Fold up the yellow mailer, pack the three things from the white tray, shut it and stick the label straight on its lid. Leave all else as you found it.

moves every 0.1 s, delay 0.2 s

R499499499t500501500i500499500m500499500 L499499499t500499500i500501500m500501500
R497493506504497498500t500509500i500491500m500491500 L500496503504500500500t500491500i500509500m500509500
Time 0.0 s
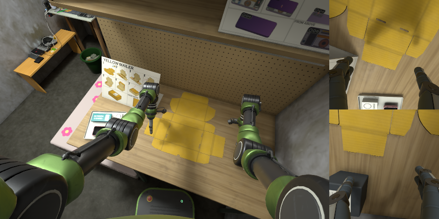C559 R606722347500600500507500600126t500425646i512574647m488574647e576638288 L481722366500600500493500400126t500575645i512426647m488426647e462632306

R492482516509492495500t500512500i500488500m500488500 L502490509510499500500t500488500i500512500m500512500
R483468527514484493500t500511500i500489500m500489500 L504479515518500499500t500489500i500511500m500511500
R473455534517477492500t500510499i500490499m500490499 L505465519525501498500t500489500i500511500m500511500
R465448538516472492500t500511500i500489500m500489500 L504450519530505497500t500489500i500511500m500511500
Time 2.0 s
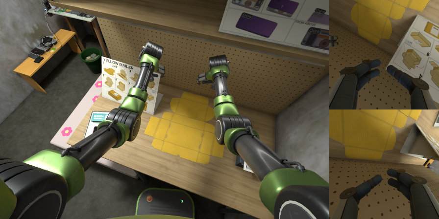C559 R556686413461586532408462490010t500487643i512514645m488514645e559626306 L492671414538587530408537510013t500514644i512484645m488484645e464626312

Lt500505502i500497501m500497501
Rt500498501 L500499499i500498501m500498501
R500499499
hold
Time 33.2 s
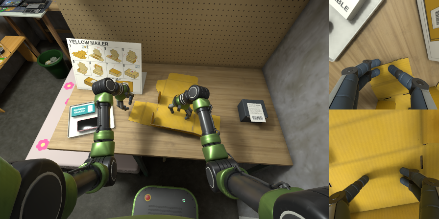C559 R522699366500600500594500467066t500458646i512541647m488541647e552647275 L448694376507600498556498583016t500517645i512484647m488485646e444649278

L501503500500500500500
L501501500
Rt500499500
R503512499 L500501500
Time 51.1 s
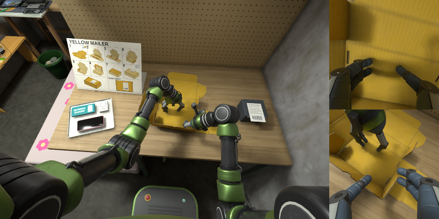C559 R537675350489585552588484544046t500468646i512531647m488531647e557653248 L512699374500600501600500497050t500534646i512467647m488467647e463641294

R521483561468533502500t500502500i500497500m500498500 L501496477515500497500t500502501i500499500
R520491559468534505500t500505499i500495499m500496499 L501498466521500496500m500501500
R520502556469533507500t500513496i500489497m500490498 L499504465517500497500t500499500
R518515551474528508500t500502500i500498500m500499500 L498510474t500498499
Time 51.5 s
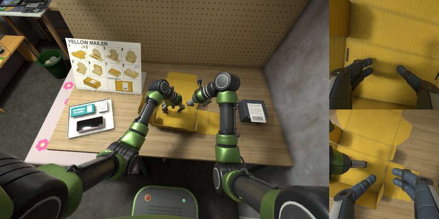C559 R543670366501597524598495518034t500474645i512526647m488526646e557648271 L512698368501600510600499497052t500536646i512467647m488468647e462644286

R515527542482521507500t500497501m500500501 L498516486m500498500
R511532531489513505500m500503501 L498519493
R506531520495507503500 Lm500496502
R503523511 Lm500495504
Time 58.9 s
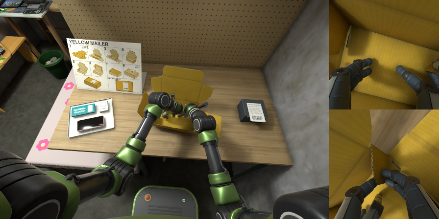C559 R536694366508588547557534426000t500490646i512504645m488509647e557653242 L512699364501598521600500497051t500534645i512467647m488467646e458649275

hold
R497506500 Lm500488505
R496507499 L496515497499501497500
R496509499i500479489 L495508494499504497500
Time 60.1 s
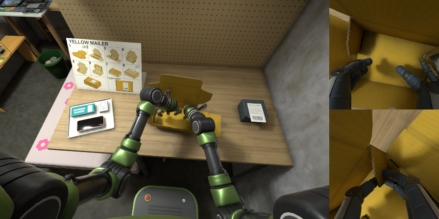C559 R535696364507588547557535426000t500491646i512504645m488507646e557653240 L505684360506598520600496492053t500534645i512467647m488462648e455650272

L457436489495494489500
L446445489494493486500
L437456490493492482500
L429469491493492479500
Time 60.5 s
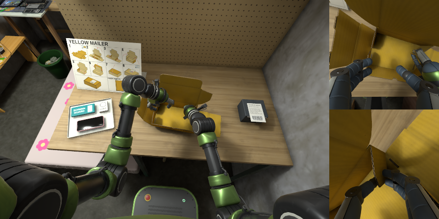C559 R535696364507588547557535426000t500491646i512504644m488508646e557653240 L492662356516597516599484499051t500534645i512467647m488467647e451650273

L425486492493492477500
L427508495494492477500
L435531498495492479500
L451552502496494483500
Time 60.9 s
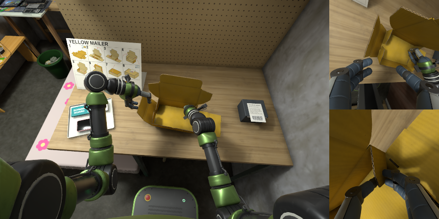C559 R536696364507588547557535426000t500491646i512504645m488508646e557653240 L471654354537592512592462509051t500534645i512467647m488467647e445651271

Rt500529482i500478488m500489495 L467563505498495489500
L482561505499497494500
L492551505
L497539504
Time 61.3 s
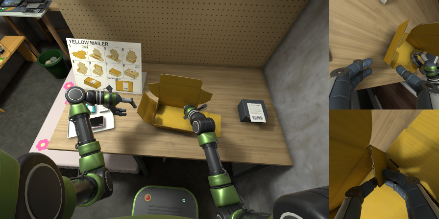C559 R536696364507588547557535426000t500491646i512504644m488508646e558653240 L455671355554584512582445517051t500534645i512467647m488467647e441651267

L500527503
L500515501500500500500
hold
hold
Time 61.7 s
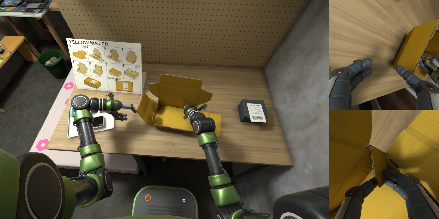C559 R536696364507588547557535426000t500491646i512504644m488508646e557653240 L454685356555583512581444518051t500534645i512467647m488467647e440651266

hold
Ri500477488m500490496
hold
L501499499
L501499498
hold
L501499499
hold
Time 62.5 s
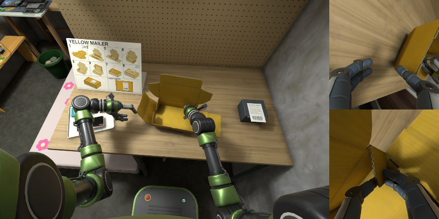C559 R536696364507588547557535426000t500491646i512504645m488508646e557653240 L454685356555583512581444518051t500534645i512467647m488467647e440651266

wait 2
L516501494500499498500
L531503489501498496500
L544505486501498494500
Ri500476487m500491497 L546505487502499493500
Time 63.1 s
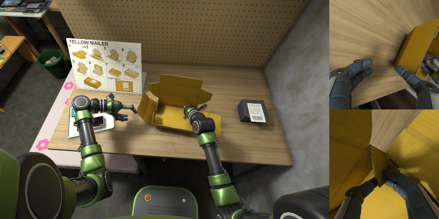C559 R536696364507588547557535426000t500491646i512504645m488508646e557653240 L455685356555583512581444518051t500534645i512467647m488467647e441652265

L540501489502499491500
L532496491503500490500
L525495493502500492500
L522496494
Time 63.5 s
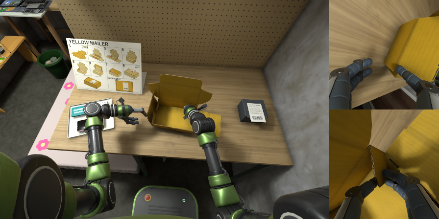C559 R536696364507588547557535426000t500491646i512504645m488508646e557653240 L472686352562577515575436518050t500534645i512467647m488467647e445653256

L520497495
L520498495
L518500496500500499500t500503501
L516502496t500504501
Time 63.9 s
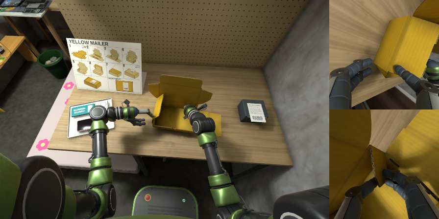C559 R536696364507588547557535426000t500491646i512504645m488508647e558653240 L479684350566573516571432517048t500532645i512467647m488467647e446653253

L511502497500500499500
hold
Lt500502500
hold
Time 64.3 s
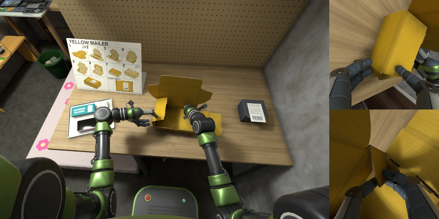C559 R536696364507588547557535426000t500491646i512504645m488508647e557653240 L483684349567572516570431517050t500534646i512467647m488467647e447653252

hold
hold
L506504492501496498500
L511507486502492495500t500499500
R500506499t500529481i500476485m500492497 L513508486502486495500
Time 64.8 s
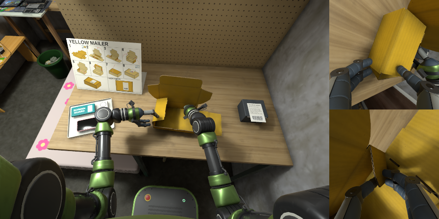C559 R536696364507588547557535426000t500491646i512504645m488508647e557653240 L484684349568572516570430517052t500536646i512467647m488467647e447653252

L511505491502482496500
L508503498501479499500t500498500
L507501503499477501500
L507501508497480505500i500502500m500501500
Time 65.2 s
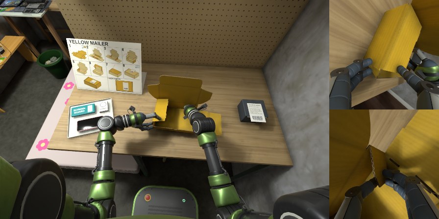C559 R536696364507588547557535426000t500491645i512504644m488508647e557653240 L488686345568567529562426527052t500535645i512466647m488465646e448652238

L507501510494486509500t500496499i500506499m500504499
L508502510491492514500t500494499m500505499
L509504509488496517500i500508499
L508507507487498518500m500504500
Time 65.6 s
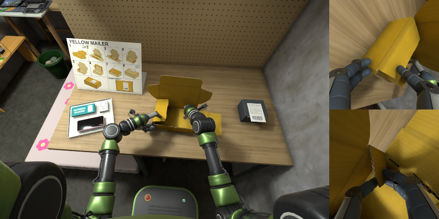C559 R536696364507588547557535426000t500492645i512504644m488508647e558653240 L489686348557572539559431541053t500535645i512463647m488465646e447651233

L508510506487499518500t500499500
L508514505487499518500
L507516505487500518500i500506500
L507516504486500518500t500502501i500505500m500500501
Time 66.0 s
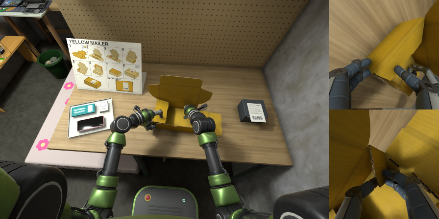C559 R536696364507588547557535426000t500492645i512504644m488508647e558653240 L491689350537589528571454553046t500530644i512465646m488468646e445653241

L505515504487500518500t500502501i500503500m500499500
L504510503490499513500t500502501i500502500
Lt500502500
Li500502500
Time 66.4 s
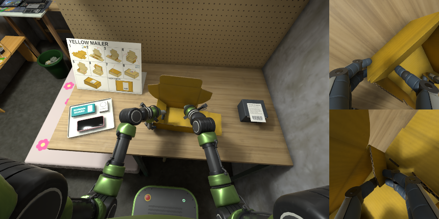C559 R536696364507588547557535426000t500492645i512504644m488508647e557653240 L492694350517598513579478558049t500532645i512466646m488467646e447653251

hold
Lt500498500i500503500m500502500
Lt500496500i500505500m500504500
L499503499499501502500t500489498i500510499m500509499
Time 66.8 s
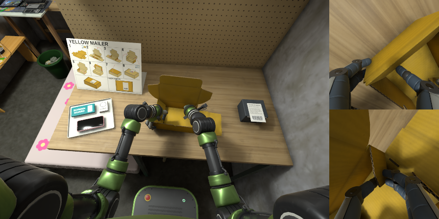C559 R536696364507588547557535426000t500492645i512504644m488508647e557653240 L492694351513599510579483559051t500534645i512465646m488466646e447653252

L498505498496504505500t500488497i500512498m500510498
L498507497494506508500t500487497i500514498m500512498
Ri500475485m500492498 L498507498494506508500t500489498i500514498m500512498
L497505498496506506500t500491498i500514498m500512498
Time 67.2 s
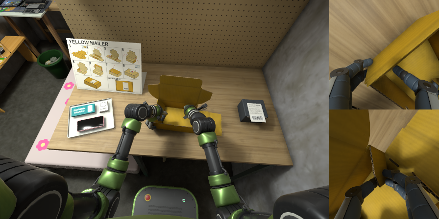C559 R536696364507588547557535426000t500492645i512504644m488508647e557653240 L491696350509599506582489556035t500524643i512471645m488472645e448653255

L497504498497505504500t500492498i500515498m500512498
L497503498499505502500t500491498i500515498m500512498
L496503498499505501500t500489497i500515497m500511498
L496503498500504500500t500488497i500514497m500510498
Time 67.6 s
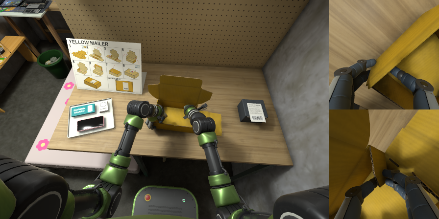C559 R536696364507588547557535426000t500492645i512504644m488509647e557653240 L490696349503600502586496551024t500520643i512477645m488479644e449653257

L496503498t500486495i500515496m500510497
L496503498t500485494m500510497
L496503499t500484494i500515496m500510497
L496502499t500483494
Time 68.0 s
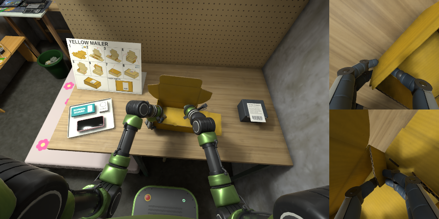C559 R536696364507588547557535426000t500492645i512504644m488509647e557653240 L489696348503600502588496548019t500518643i512480645m488483644e448653257

Lt500482493i500515496m500509497
L497502499t500481492m500510497
Lt500481492i500516495m500510497
Lt500480491m500511496
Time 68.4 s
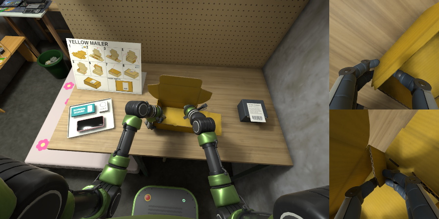C559 R536696364507588547557535426000t500492645i512504644m488509647e557653240 L489697348503600502588496548015t500517643i512483645m488486644e448653256

Lt500479491i500517494m500511496
hold
L498502500t500479490i500518494m500512496
hold
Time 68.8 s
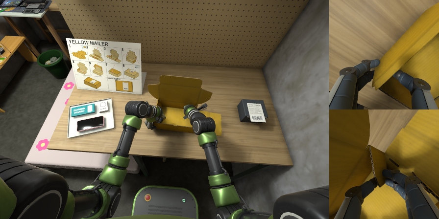C559 R536696364507588547557535426000t500492645i512504644m488509647e557653240 L489697348503600502588496548012t500515643i512484645m488487644e448653256

L498501500499500497500
L497500500498500490500
Ri500474484m500493498 L496499501497499484500
L495499501497499480500
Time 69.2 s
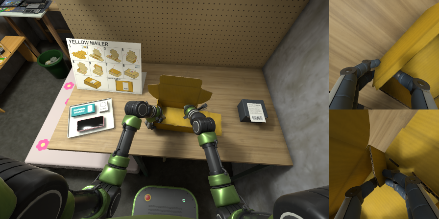C559 R536696364507588547557535426000t500492645i512504644m488509647e557653240 L489697348505600501588495547012t500515643i512484645m488488644e448653256

L496499501498499481500
hold
hold
hold
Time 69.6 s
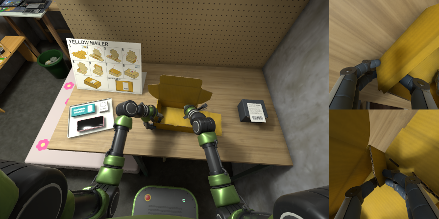C559 R536696364507588547557535426000t500492645i512504644m488509647e557653240 L488696348525597498585479548012t500515643i512484645m488489644e447653255

L500500501500499501500
L501500500501499508500
L502500500502499514500
L503501500503499517500
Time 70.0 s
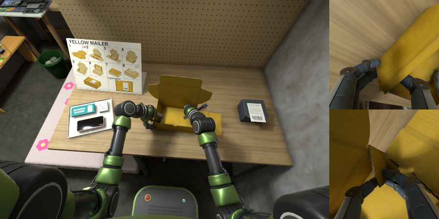C559 R536696364507588547557535426000t500492645i512504644m488509647e557653240 L488696348525597498585479548012t500515643i512484645m488489644e447653255

L502501500503499515500
hold
hold
L499500500500500501500t500482491i500518492
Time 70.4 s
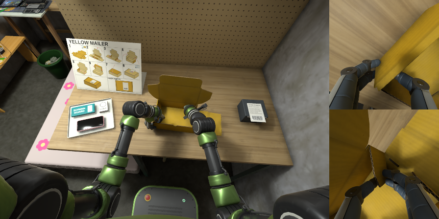C559 R536696364507588547557535426000t500492645i512504644m488509647e557653240 L488697348506600502588494548009t500513642i512485646m488489644e448653256

hold
hold
hold
L498500500498499490500
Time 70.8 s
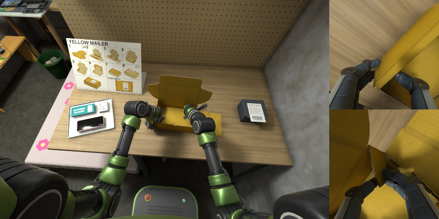C559 R536696364507588547557535426000t500492645i512504644m488509647e557653240 L488697348505600501588495548009t500513642i512485646m488489644e448653256

L497499500497499481500
L496499500496500474500
L496498501496500473500
L497498501498500480500
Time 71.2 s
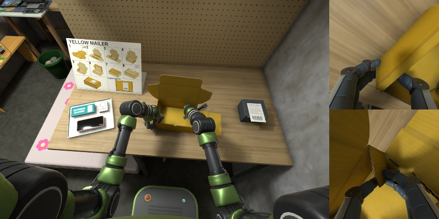C559 R536696364507588547557535426000t500492645i512504644m488509647e557653240 L488696348521598498586482548010t500514643i512485645m488489644e447653255

L499498501499499489500
L501498500500499495500t500479489m500508496
L501498500500499499500
L503499500502499507500
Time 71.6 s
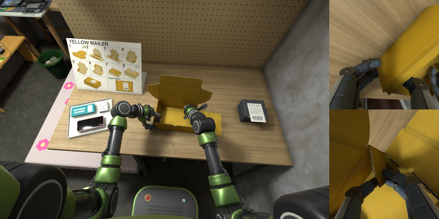C559 R536696364507588547557535426000t500492645i512504644m488509647e557653240 L488696348536593496582470548011t500515644i512485644m488490644e447653255

L504499500503499516500
L505499500504499522500
L504500500504499523500
L503500500503499516500t500482491
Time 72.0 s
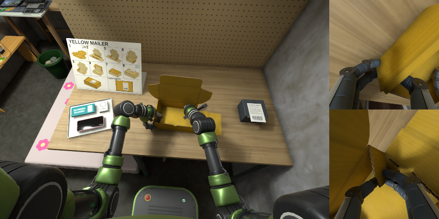C559 R536696364507588547557535426000t500492645i512504644m488509647e557653240 L488696348525597498585479548009t500513643i512484644m488489644e447653255

hold
Lt500485492i500519492m500510496
Ri500473483
L500499499500500500500
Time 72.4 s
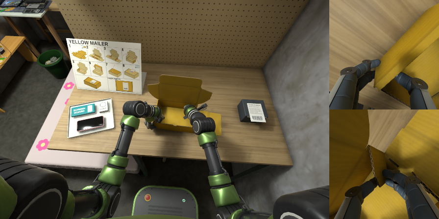C559 R536696364507588547557535426000t500492645i512504644m488509647e557653240 L488697348507600501588493548007t500510641i512485645m488489643e448653256

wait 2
R499504500t500516492i500486492m500497499
R500502500t500499500i500499500m500499500
R500501500t500498500i500501500m500501500
Rt500498500i500503501m500503500
R500500500t500498499i500505500m500504500
R499498500t500495500i500508501m500506500
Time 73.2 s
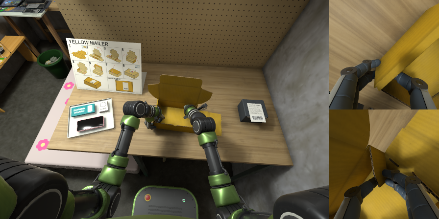C559 R536696364507588546557535426001t500488646i512505644m488509647e557653240 L488696347507600501588493548006t500510641i512485645m488489643e448653255

R499487498t500495500i500508502
R499476496t500497500m500502500
R498466494501498501500 Lt500491497i500515494m500505499
R496461494501495502500 Lt500494498i500514494m500502500
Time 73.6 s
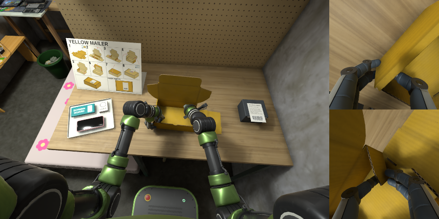C559 R536695364507588546557535426011t500485646i512511645m488515647e557653240 L488696347507600501588494548006t500510641i512485645m488490643e448653255

R485457497502489506500
R472455501503483511500 Lt500490497i500516494m500505499
R458463507504479517500
R448475511504478521500
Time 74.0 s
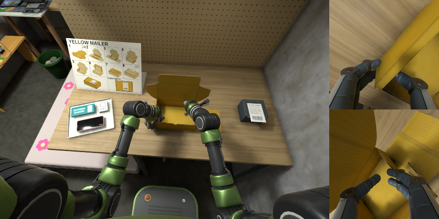C559 R532680362499588548561539431014t500484645i512514646m488515647e557653240 L488696347507600501588493548007t500511642i512485645m488490644e448653255

R441487514504480522500
R438495515503484523500 Lt500489495i500517493m500506498
R436501515502488521500
R437505515502491519500
